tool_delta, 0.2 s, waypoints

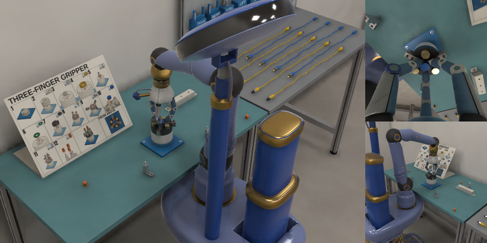R -69 1054 1398, -2 100 -2, 23 3 97, 25, tips 0 -20 147, 18 10 147, -18 10 147. Base. Camera 1170, 1 61 80, 100 -1 0

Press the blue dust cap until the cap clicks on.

R499498493497499500501t500499500i500500500m500500500 B500500500
